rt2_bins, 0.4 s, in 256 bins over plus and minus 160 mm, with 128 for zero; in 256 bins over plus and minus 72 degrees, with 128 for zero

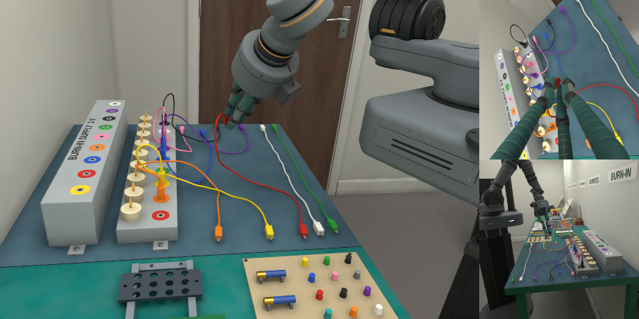R 385 259 143, 61 -9 -79, -23 -97 -7, 14. Base. Camera -219 686 415, 72 -54 -44, -57 -82 6

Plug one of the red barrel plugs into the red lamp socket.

0 76 197 122 163 146 94 255 128 128 128
